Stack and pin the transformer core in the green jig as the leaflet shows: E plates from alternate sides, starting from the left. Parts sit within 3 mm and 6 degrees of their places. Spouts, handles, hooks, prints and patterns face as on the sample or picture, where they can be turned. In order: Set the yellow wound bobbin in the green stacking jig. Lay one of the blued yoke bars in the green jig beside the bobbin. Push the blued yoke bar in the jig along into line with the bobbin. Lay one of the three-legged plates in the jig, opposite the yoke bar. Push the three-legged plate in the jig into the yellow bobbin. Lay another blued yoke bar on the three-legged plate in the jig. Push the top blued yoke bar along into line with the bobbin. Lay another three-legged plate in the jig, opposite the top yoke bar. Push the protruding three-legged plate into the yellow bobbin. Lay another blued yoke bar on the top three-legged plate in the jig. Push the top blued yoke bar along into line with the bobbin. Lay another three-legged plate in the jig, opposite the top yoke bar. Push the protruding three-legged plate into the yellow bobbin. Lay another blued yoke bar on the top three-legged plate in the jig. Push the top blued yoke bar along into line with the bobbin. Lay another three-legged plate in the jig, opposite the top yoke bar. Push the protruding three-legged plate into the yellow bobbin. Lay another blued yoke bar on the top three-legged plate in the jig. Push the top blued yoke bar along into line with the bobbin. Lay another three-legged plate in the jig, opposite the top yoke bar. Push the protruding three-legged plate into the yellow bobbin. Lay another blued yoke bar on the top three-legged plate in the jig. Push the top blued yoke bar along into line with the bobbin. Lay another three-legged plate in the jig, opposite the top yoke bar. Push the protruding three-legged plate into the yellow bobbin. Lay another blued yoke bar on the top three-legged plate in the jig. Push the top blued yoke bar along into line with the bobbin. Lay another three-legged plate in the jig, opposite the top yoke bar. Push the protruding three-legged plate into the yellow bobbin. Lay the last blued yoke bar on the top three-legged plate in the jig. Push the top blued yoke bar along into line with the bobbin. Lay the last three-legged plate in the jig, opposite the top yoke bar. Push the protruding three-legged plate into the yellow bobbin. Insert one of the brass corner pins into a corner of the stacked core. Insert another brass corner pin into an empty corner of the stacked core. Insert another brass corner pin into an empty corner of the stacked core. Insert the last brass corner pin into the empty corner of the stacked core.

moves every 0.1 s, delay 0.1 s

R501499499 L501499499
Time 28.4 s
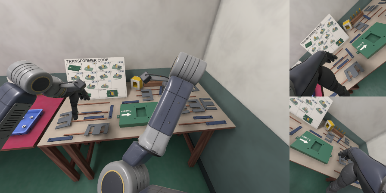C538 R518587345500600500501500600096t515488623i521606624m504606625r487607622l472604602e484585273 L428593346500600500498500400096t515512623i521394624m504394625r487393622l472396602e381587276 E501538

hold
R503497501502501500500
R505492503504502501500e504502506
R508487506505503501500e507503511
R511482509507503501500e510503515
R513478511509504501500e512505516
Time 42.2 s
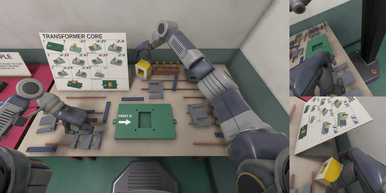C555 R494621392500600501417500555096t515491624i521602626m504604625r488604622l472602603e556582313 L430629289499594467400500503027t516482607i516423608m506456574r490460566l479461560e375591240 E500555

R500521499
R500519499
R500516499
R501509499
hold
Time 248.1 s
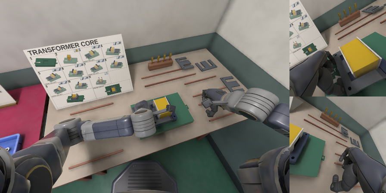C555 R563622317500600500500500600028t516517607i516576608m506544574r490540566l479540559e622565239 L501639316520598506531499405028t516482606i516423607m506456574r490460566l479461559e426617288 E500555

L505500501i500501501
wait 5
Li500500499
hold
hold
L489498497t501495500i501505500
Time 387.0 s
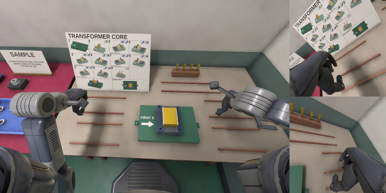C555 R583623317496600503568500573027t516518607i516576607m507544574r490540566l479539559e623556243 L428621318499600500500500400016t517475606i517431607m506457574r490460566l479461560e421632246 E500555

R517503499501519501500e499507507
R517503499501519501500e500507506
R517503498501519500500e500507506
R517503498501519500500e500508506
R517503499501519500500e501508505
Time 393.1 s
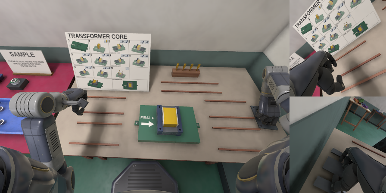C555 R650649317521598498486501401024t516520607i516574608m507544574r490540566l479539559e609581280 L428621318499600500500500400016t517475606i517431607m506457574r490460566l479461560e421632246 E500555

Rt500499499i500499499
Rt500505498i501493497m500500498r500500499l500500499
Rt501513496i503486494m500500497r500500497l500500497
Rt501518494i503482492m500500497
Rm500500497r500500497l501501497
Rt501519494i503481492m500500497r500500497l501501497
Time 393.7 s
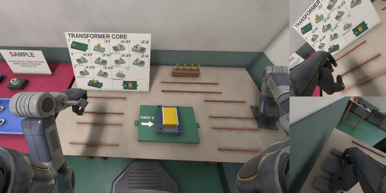C555 R650649317521598498486501401023t517520607i516573608m507544571r490540563l479539556e609581280 L428621318499600500500500400016t517475606i517431607m506457574r490460566l479461560e421632246 E500555

Rm500500497
Rm500500497r500500497l500500498
hold
Rm500500497r500501497l500500498
hold
Rm500500497l500501498
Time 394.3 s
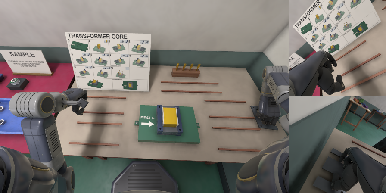C555 R650649317521598498486501401023t517520607i517573608m507544566r490540558l479540553e609581280 L428621318499600500500500400016t517475606i517431607m506457574r490460566l479461560e421632246 E500555

R499498499
R499497499m500501498r499501499l500501499
R499493499
R499489499
R499487499r500502499l500501500
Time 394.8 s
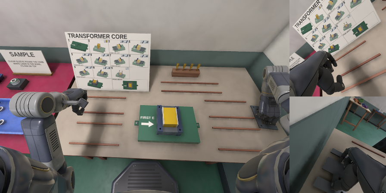C555 R650648317521598498486501401024t517520607i517572608m507545563r490541556l478541551e609580279 L428621318499600500500500400016t517475606i517431607m506457574r490460566l479461560e421631246 E500555

R499486498
R499487499
R499490499
R499494499
R499496499
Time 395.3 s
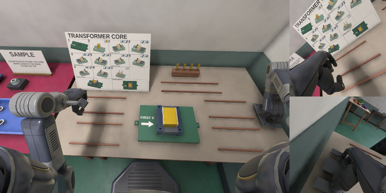C555 R650643317521598498486501401024t517520607i517572608m507545563r490543556l478542551e610578278 L428621318499600500500500400016t517475606i517431607m506457574r490460566l479461560e421632246 E500555

hold
hold
hold
R495491501500495500500e503495496
R491485502500490500500e507492490
R489484501500485500500e510491486
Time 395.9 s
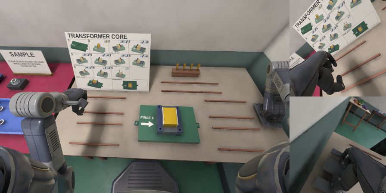C555 R648641318521598499491501400024t517520607i517572608m507545563r490543556l478542551e612577276 L428621318499600500500500400016t517475606i517431607m506457574r490460566l479461560e421632246 E500555

R487487502500483500500
R485489502500482500500
R485491502500481500500
R485492501500481500500
R484493501500482500500
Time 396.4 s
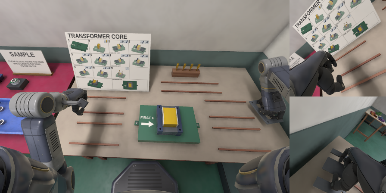C555 R642636319520598506524501403024t517520607i517572608m507545563r490543556l478542551e616574267 L428621318499600500500500400016t517475606i517431607m506457574r490460566l479461560e421632246 E500555

R483493501500482500500e505493489
R483493501500482500500
R483494501501482500500
R483494500501482500500
R483494499500482500500
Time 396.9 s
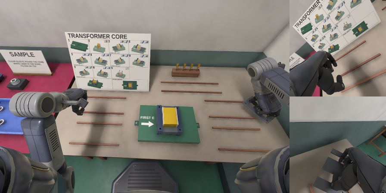C555 R633634321517598513556501417024t517520607i517572608m507545563r490543556l478542551e619572261 L428621318499600500500500400016t517475606i517431607m506457574r490460566l479461560e421631246 E500555

R482494500500482500500e503493492
R481495499500482500500e503492492
R481495499500481500500e503493491
R482496498500481500500e503494490
R481495499500482500500e503493491
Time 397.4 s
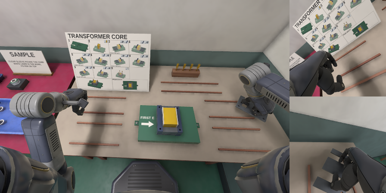C555 R623632321512598518581501442024t517520607i517572608m507545563r490543556l478542551e621569256 L428621318499600500500500400016t517475606i517431607m506457574r490460566l479461560e421632246 E500555

R481495498500482500500e502494492
R480496498500482500500e502494492
R481496498501482500500e502495490
R480495498500481500500e502493491
R480495497500481500500e501492492
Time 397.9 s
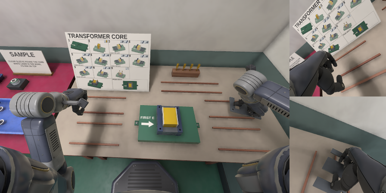C555 R613631321505598521596501473024t517520607i517572608m507545563r490543556l478542551e622565251 L428621318499600500500500400016t517475606i517431607m506457574r490460566l479461560e421632246 E500555

R479496497500482501500e501493492
R479497497500482501500e501495491
R479496497500482500500e501495492
R479496497501482500500e501491492
R479497496501482500500
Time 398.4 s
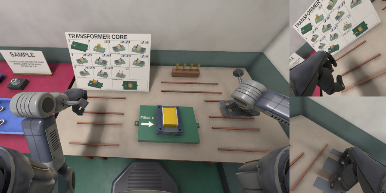C555 R601630320497598521600501507024t517520607i517572608m507545563r490543556l478542551e622562246 L428621318499600500500500400016t517475606i517431607m506457574r490460566l479461560e421632246 E500555

R478496496500481500500
R477496496500481500500
R478497496500482500500
R477497495500482500500e500492494
R477497495500482500500t502520492e500490495
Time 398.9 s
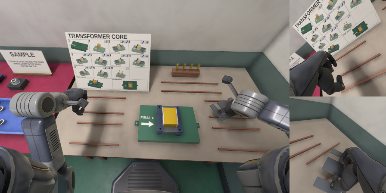C555 R589629318490598519591501541024t517520607i517572608m507545563r490543556l478542551e623559242 L428621318499600500500500400016t517475606i517431607m506457574r490460566l479461560e421632246 E500555

R477497495501481500500e499492493
R476498495500481501500e499493494
R476497494500482501500e499492495
R475497494500482500500e500493497
R475498494500481500500e499493499
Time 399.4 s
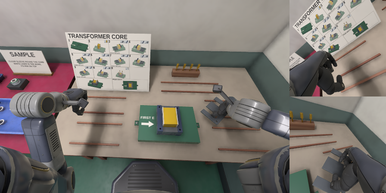C555 R576628316483598515571502570024t517520608i517572608m507545563r490543556l478542551e622555240 L428621318499600500500500400016t517475606i517431607m506457574r490460566l479461560e421632246 E500555

R474498494500481500500e500492500
R474498494501482500500e500493502
R473499493500482501500
R473498493500482500500
R473498493500482500500
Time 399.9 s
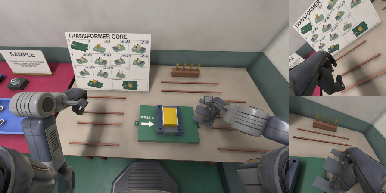C555 R562628312479597508543502590024t517520608i517572608m507545563r490543556l478542551e622552241 L428621318499600500500500400016t517475606i517431607m506457574r490460566l479461560e421632246 E500555

R472499492500481500500
R472500492500482500500e500494514
R473500492500484501500e498497516
R477501493500487501500e498500515
R481502495500490500500e499504515
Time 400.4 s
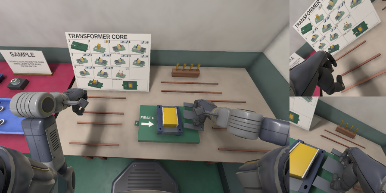C555 R548629309477597501511502599024t517520608i517572608m507545563r490543556l478542551e622551249 L428622318499600500500500400016t517475606i517431607m506457574r490460566l479461560e422632246 E500555

R489501496500494500500e499501509
hold
R500498499
hold
hold
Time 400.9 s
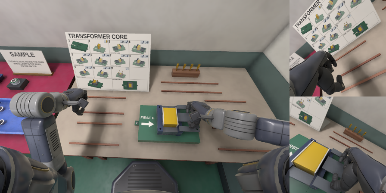C555 R544630308477597499504502600024t518520608i517572608m507545563r490543556l478542551e622552251 L428621318499600500500500400016t517475606i517431607m506457574r490460566l479461560e421632246 E500555

R498500499501499499500
R497502499501498499500
R496501498500498499500
R496499499
R496498499
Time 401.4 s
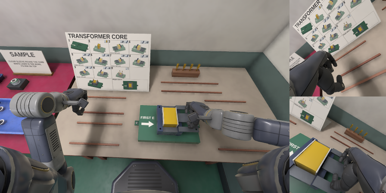C555 R543631307479598499501502600024t518520608i517572608m507545563r490543556l478542551e622553253 L428621318499600500500500400016t517475606i517431607m506457574r490460566l479461560e421632246 E500555

R497498499
R497498499
R496498499
R495498499
R494499500t500519492
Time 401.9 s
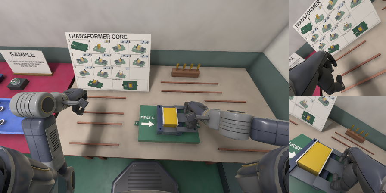C555 R541630307479598499501502600024t517520608i517572608m507545563r490543556l478542551e621555255 L428621318499600500500500400016t517475606i517431607m506457574r490460566l479461560e421632246 E500555

R494499500
R494499499
R494498499
R494498499
R494499499
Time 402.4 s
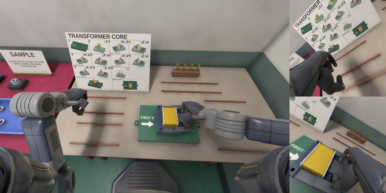C555 R538630308479598499502502600024t517520608i517572608m507545563r490543556l478542551e621558259 L428621318499600500500500400016t517475606i517431607m506457574r490460566l479461560e421632246 E500555

R494499499
R494499499
R494499499
hold
R498499500
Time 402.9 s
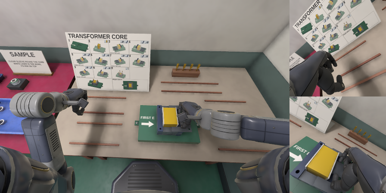C555 R535631308479598499502502600024t517520608i517572609m507545563r490543556l478542551e620561263 L428621318499600500500500400016t517475606i517431607m506457574r490460566l479461560e421632246 E500555

hold
hold
R500499499t501518493i503483493
R500501499t500508497i501492497
R500500499t500499500i500501500
Rt500498500i500502500
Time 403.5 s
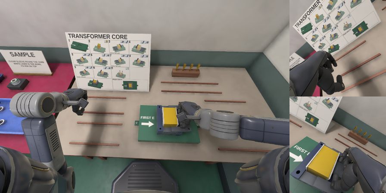C555 R535631308479598499501501600024t516520607i517573608m507545563r490543556l478542551e620561264 L428621318499600500500500400016t517475606i517431607m506457574r490460566l479461560e422632246 E500555

R500499499t500497500i500503500
R500498499t499497500i499504500m500499502r500499502l500499501
R500495499m500499506r500498504l501498503
R501494499t500500499i500501499r500497505l501498506
R511496498501501500500i500500499m500500506r500499506l500500504e504486485
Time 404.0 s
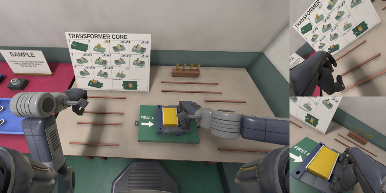C555 R535629308479598499501502600028t516517607i516577608m507544568r490541560l478540554e620560263 L428621318499600500500500400016t517475606i517431607m506457574r490460566l479461560e421632246 E500555

R522499497m500500506l500499502
R527501497501501499500r500500504l500500502
R526501498r500500502
R519504499r500500502
R512507499l501500501
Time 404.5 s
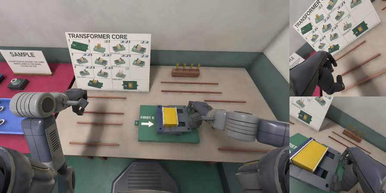C555 R547630307480598501503500600028t516518606i516576608m507544574r490540565l478540558e622551247 L428621318499600501500501400016t517475606i517431607m506457574r490460566l479461560e421632246 E500555

R505509499m500500501
R500509499l500500501
R494506499l500499501
R489502500
R485500500
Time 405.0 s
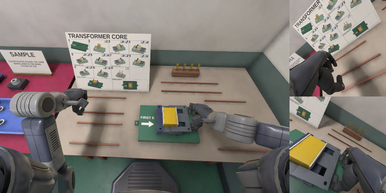C555 R546634307480598500503500600028t516517606i516576608m507544574r490540566l478539559e622557248 L428621318499600500500500400016t517475606i517431607m506457574r490460566l479461560e421632246 E500555

R483499500e499513520
R484499500e498513520
R485499500e498513518
R489499499e498510513
R493500499e499506509
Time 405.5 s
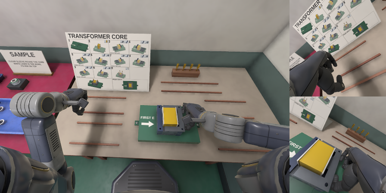C555 R539634308480598500503500600028t516517606i516576607m507544574r490540566l478539559e621564256 L428622318499600500500500400016t517475606i517431607m506457574r490460566l479461560e422632246 E500555

R496500499
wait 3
Rt501499500
hold
R500500499
hold
R500500499
hold
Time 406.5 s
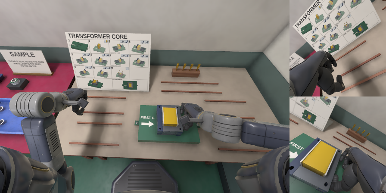C555 R538634307480598500503500600028t516517607i516576607m507544574r490540566l478539559e621564258 L428621318499600500500500400016t517475606i517431607m506457574r490460566l479461560e421632246 E500555

hold
R504494499
R509488499
R511485499
R510487499t499500500
R506493499
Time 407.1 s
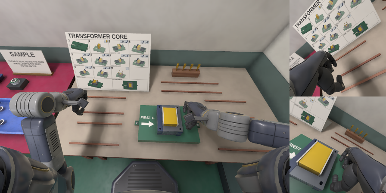C555 R542629308480598500503500600028t517517607i516576607m507544574r490540566l478539559e622555252 L428621318499600500500500400016t517475606i517431607m506457574r490460566l479461560e421632246 E500555

hold
hold
hold
R500499499t501499504i499503506
Rt503491512i498512514
Rt500482516i499522515
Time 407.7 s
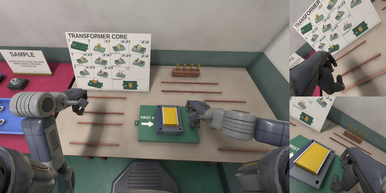C555 R543628307480598500503500600031t516516609i515579612m507544574r490540566l478539559e622554251 L428621318499600500500500400016t517475606i517431607m506457574r490460566l479461560e421632246 E500555

Rt496476512i500523509
Rt498481504i501514502
Rt499489500i501506500
hold
hold
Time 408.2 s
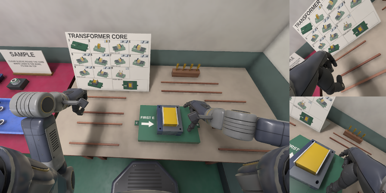C555 R543628307480598500503500600072t515488623i515606624m507544574r490540566l478539559e622554251 L428621318499600500500500400016t517475606i517431607m506457574r490460566l479461560e421632246 E500555

R500496507t500505501i500497501
R500493516500500499500t500513501i500489501
R500492523500500498500t500514501i500488501e494483524
R500491528500500498500i500489500
R501492532500501498500t500509499i500490499
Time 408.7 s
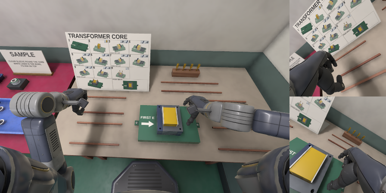C555 R543626315482598500503500600052t515502625i515592626m507544574r490540566l478539559e620548260 L428622318499600500500500400016t517475606i517431607m506457574r490460566l479461560e422632246 E500555

R501493535500501498500t500512500i500489500
R501493537500500498500t500513500i500488500
R500493538500500498500t500512500i500488500e491502523
R501493538500500498500t500510500i500488500e492505521
R501494538500500498500t500509500i500495500e490501522
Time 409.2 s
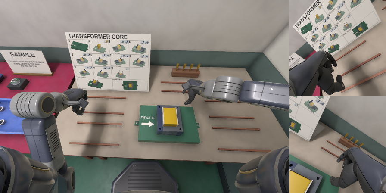C555 R544622335485599499504501600026t515518624i515574625m507544574r490540566l478539559e615546272 L428621318499600500500500400016t517475606i517431607m506457574r490460566l479461560e422632246 E500555

R501495538501500497500t500502500i500496500e487497524
R501496538501500497500t500503500e487499523
R501495538500500497500t500502499i500495499e487500522
R501495538500501498500t501511497i501488497m500500497r500500498l500501498e485499522
R501496538500501498500t500503500i500497500m499500500r500499500l501500500e484500522
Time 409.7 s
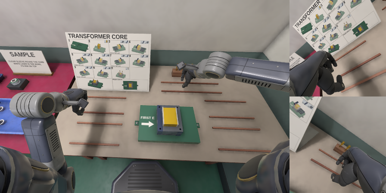C555 R545620357490599499503502600015t515525624i515567625m507544574r490540566l478539559e608545285 L428621318499600500500500400016t517475606i517431607m506457574r490460566l479461560e421632246 E500555

R502497538501500497500t501507499i501494499m500500498r500500498l501500499e484505522
R501497538501500497500t499495502i499507502m500500502r500500501l500500501e484507521
R501497537i499506501m500500501l500500501e482506521
R501498535500500498500e481505520
R501499533500500497500t500498500
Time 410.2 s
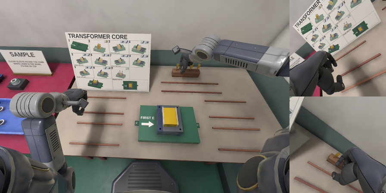C555 R546618378494600499504501600014t515526625i515567625m506544574r490540566l479539559e598547296 L428622318499600500500500400016t517475606i517431607m506457574r490460566l479461560e422632246 E500555

R501500529
R501501525501501499500
R501502520501501499500
R500502515
R500502508500500499500
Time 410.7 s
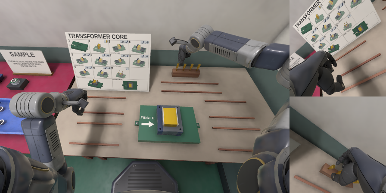C555 R546619392497600499505502600016t515525624i515568625m506544574r490540566l479539559e591552303 L428621318499600500500500400016t517475606i517431607m506457574r490460566l479461560e422632246 E500555

hold
hold
hold
hold
R500507499501500500500
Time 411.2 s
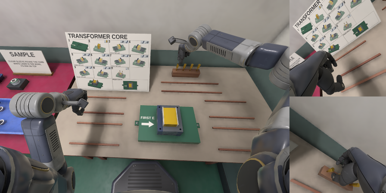C555 R547620394498600498505502600016t515525624i515568625m506544574r490540566l479539559e590553304 L428621318499600500500500400016t517475606i517431607m506457574r490460566l479461560e422632246 E500555

R499515499502500500500e498505502
R499517499
R499514499
R500508499
hold
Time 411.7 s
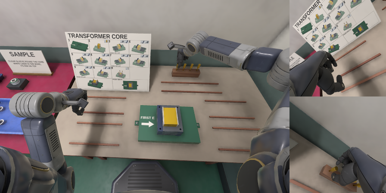C555 R546627394498600500505500600016t515525624i515568625m506544574r490540566l479539559e590555304 L428621318499600500500500400016t517475606i517431607m506457574r490460566l479461560e421632246 E500555

hold
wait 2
Rt500506500i500495500
hold
Rt500505500i500495500
Rt500504500i500494500
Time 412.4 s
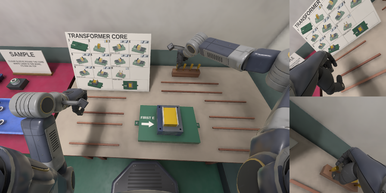C555 R546627394498600500505500600008t515531624i515563626m506544574r490540566l479539559e590555304 L428621318499600500500500400016t517475606i517431607m506457574r490460566l479461560e421632246 E500555

Rt500504500i500495500
Rt500504500i501494500
Ri500497500
Rt500505498i501494498
Rt501510497i502489496m500500497r500500497l500500498
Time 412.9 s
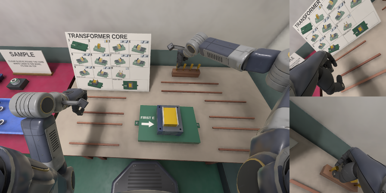C555 R546627394498600500505500600003t515533625i516559626m506544574r490540566l479539559e590555304 L428621318499600500500500400016t517475606i517431607m506457574r490460566l479461560e421632246 E500555

Rt502514495i503485494l501500497
Ri502486495m500500497r500500497
Rt501515495i502486495m500500497r500500497l501501497
Rm500500497r500500497
Rm500500497r500500497l500500498
